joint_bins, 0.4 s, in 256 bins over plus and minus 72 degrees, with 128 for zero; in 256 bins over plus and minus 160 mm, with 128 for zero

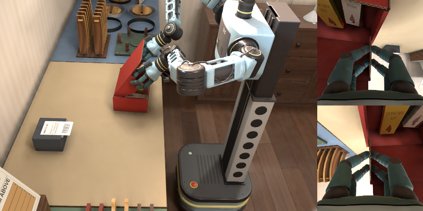R joints 120 29 -130 131 44 -70 32, 485 -101 980, 74 -3 -67, 8 100 5, 0, tips 18 -7 130, 19 6 130, -19 6 131, -19 -6 131. L joints 99 39 -112 130 37 -80 18, 487 105 976, 74 2 -68, -8 100 -5, 0, tips 19 7 130, 19 -5 131, -19 -6 130, -19 7 130. Torso joints 702. Base. Camera 444 1194 1803, -5 -75 -66, -100 1 5

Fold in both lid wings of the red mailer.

126 130 129 129 126 127 126 0 128 128 128 128 128 128 128 128 128 128 128 128 128 129 127 129 126 128 128 1 128 128 128 128 127 129 128 128 129 128 128 128 128 128 128 128
